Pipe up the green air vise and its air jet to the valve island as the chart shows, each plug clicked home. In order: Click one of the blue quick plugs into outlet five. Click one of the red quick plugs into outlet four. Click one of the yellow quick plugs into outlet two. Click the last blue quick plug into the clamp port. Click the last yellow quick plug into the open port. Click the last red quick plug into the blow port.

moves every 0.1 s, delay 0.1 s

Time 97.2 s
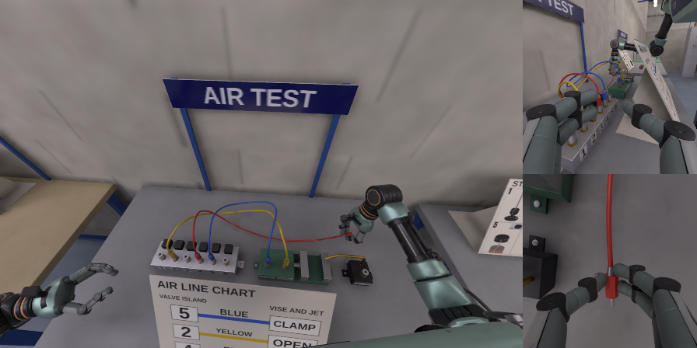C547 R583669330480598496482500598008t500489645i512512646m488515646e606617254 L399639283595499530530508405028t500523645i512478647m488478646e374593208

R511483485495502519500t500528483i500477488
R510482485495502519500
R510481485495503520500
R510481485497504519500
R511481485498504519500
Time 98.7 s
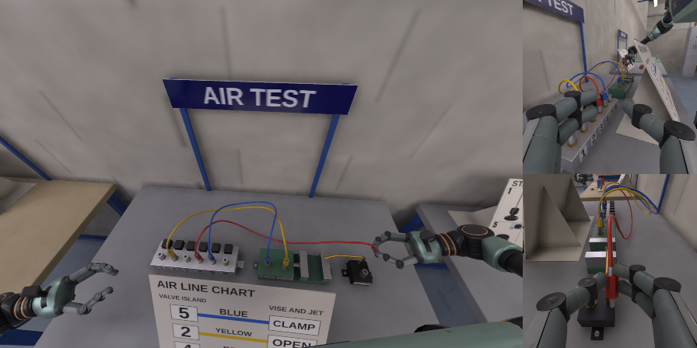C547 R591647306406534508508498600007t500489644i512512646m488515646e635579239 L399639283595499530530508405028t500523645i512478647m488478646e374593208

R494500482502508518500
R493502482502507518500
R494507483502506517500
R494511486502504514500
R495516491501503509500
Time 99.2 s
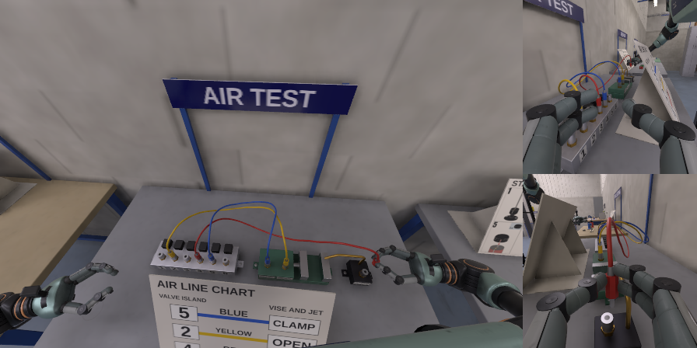C547 R588649298402504520520499598007t500489644i512512646m488515646e628594230 L399639283595499530530508405028t500523645i512478647m488478646e374593209

R496519496
R498514499500500501500
hold
hold
hold
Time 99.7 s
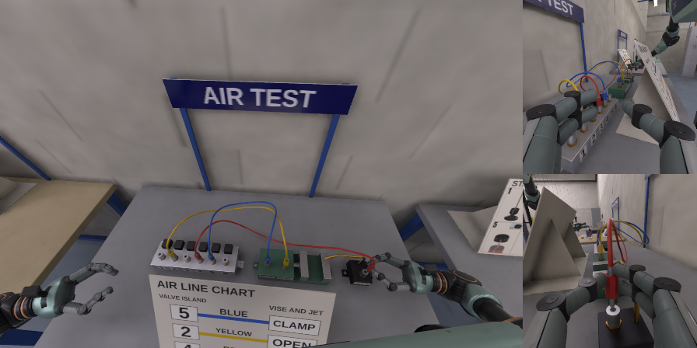C547 R587655297402500522522500598007t500489644i512512646m488515646e622602229 L399639283595499530530508405028t500523645i512478647m488478646e374593208

hold
hold
hold
hold
hold
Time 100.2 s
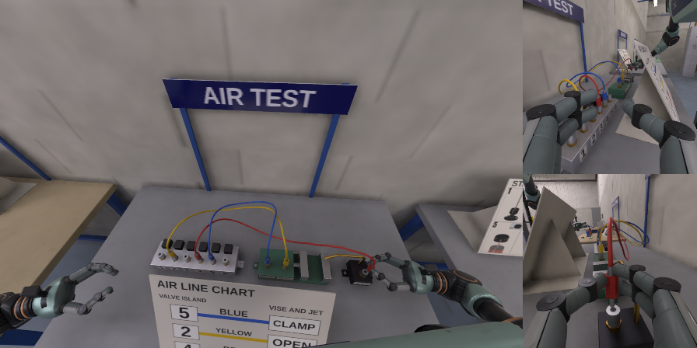C547 R587655297402500522522500598007t500489644i512512646m488515646e622602229 L399639283595499530530508405028t500523645i512478647m488478646e374593208

R499501500501500501500
R497502500502500501500
R497502500502500501500
R498502499502500501500
R500504499
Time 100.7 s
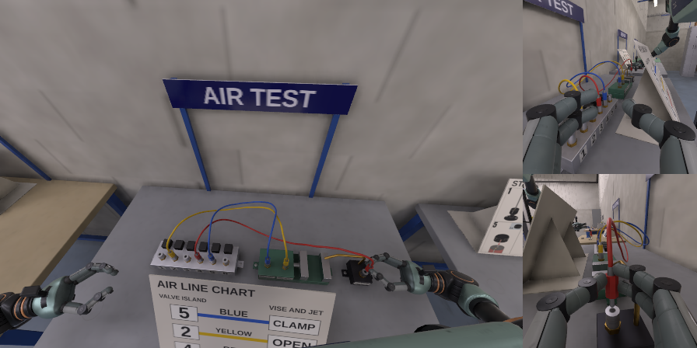C547 R586656297402498522522498598007t500489644i512512646m488515646e621604230 L399639283595499530530508405028t500523645i512478647m488478646e374593208

R500505500
R501505500
R501505499
R502505499
R502505499
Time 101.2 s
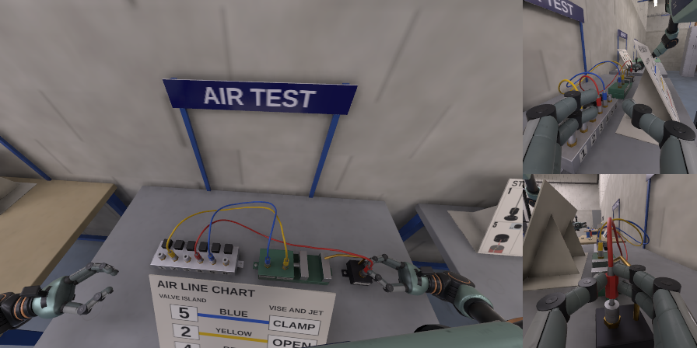C547 R587659297402498522522497598007t500489644i512512646m488515646e618607231 L399639283595499530530508405028t500523645i512478647m488478646e374593209

R502506499
R502507499
R502507499
R502508499
R501509499499500498500
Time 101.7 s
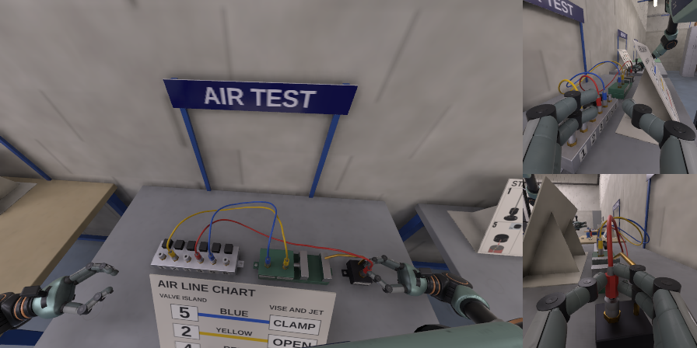C547 R587661297402497521521497598008t500489644i512512646m488515647e617609233 L399640283595499530530508405028t500523645i512478647m488478646e374594209

R501510500
R501512500
R501511500499500498500
R501513499
R501515499498501497500
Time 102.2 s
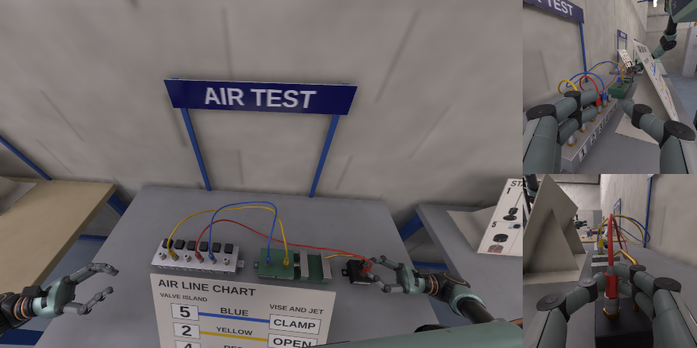C546 R588662298402497521521496598008t500489644i512512646m488515647e616611235 L399640283595499530530508405028t500523645i512478647m488478646e375594210

R501500501499500500500
hold
R501501502
hold
hold
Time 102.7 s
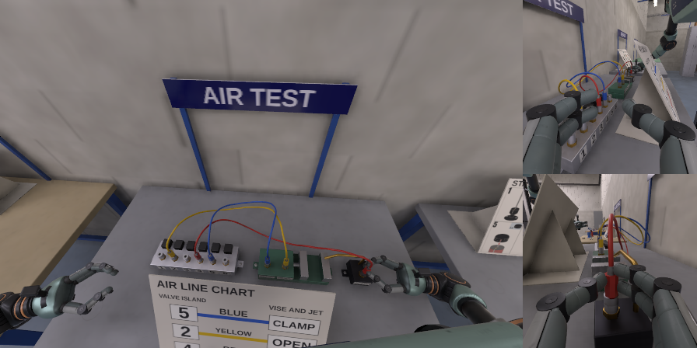C547 R587662297402497520521496598007t500489644i512512646m488514647e616610234 L399639283595499530530508405028t500523645i512478647m488478646e374593209

hold
R501498501
R501496501
R500496501
R500496501
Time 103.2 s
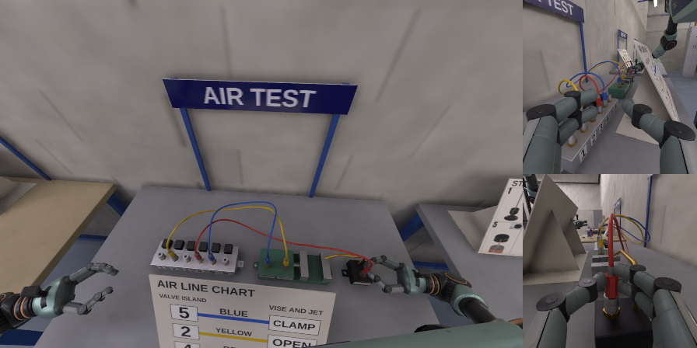C547 R587662297402498521521497598007t500489644i512512646m488514647e616609233 L399639283595499530530508405028t500523645i512478647m488478646e373593208

hold
hold
R500498501t500527484i500478489m500477489
R500499501t500516491i500487494m500486493
Rt500499498i500501498m500499498
R502498500t500489501i500509500m500507500
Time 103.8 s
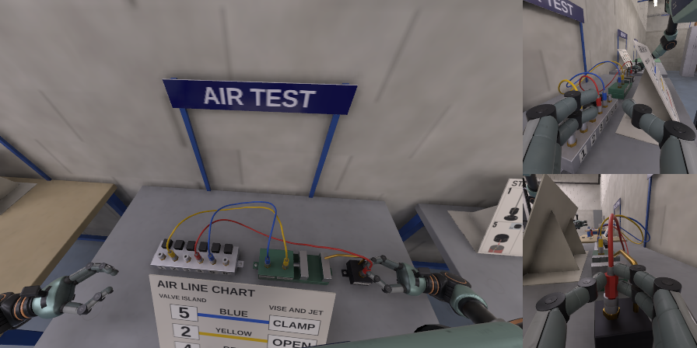C547 R587662297402498521521497598009t500487644i512512646m488515646e616610234 L399639283595499530530508405028t500523645i512478647m488478646e374593209

R511495498t500488501i500511500m500508500
R522491495t500489502i500509502m500508501
R528482494501499500500t500496501i500504501m500503501
R528473493501497500500m500501500
R526469494501496500500t500501500m500499500
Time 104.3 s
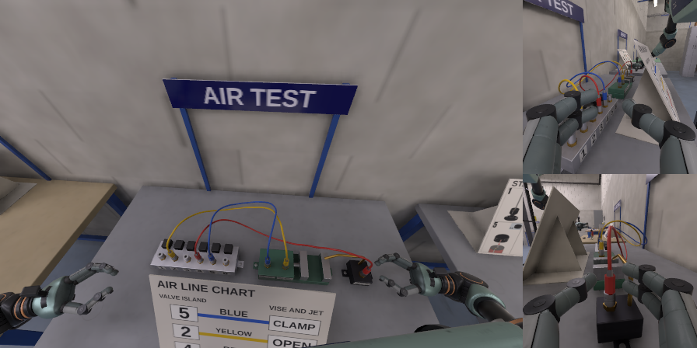C547 R597654295402498519519496598030t500476646i512522647m488523647e622603234 L399639283595499530530508405028t500523645i512478647m488478646e374593208

R524469495500496500500t500501500
R519474496500496500500
R513481497
R507489498
hold
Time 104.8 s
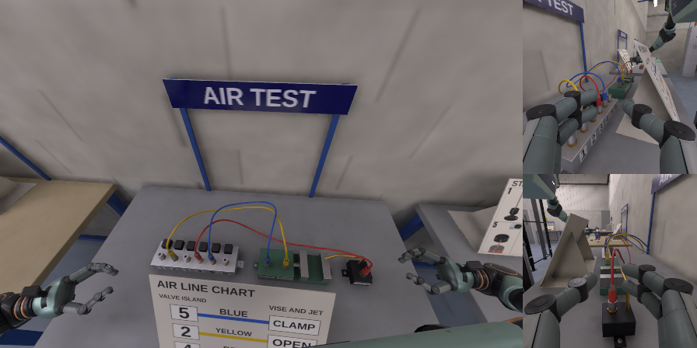C547 R606643293401498514514496599029t500477646i512522647m488522647e629594235 L399639283595499530530508405028t500523645i512478647m488478646e374593208

R500499499
R500499499
hold
hold
hold
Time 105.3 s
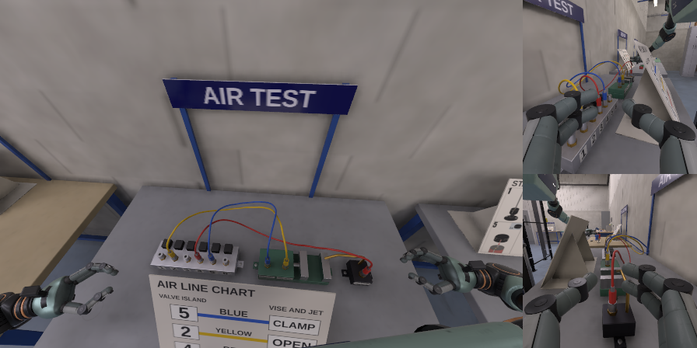C547 R606643293401498514514496599028t500477646i512522647m488522647e629593235 L399639283595499530530508405028t500523645i512478647m488478646e374593208

hold
hold
hold
hold
hold
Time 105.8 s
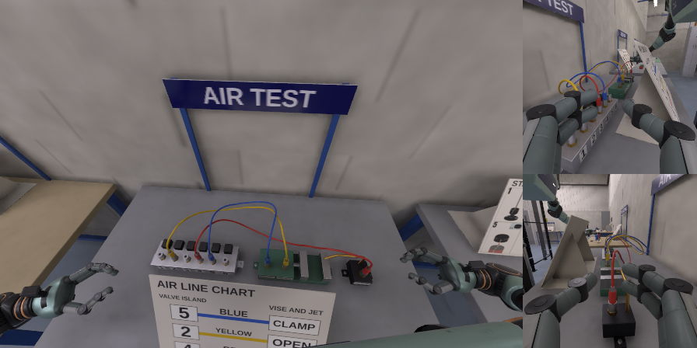C547 R606643293401498514514496599028t500477646i512522647m488522647e629594235 L399639283595499530530508405028t500523645i512478647m488478646e374593208

done
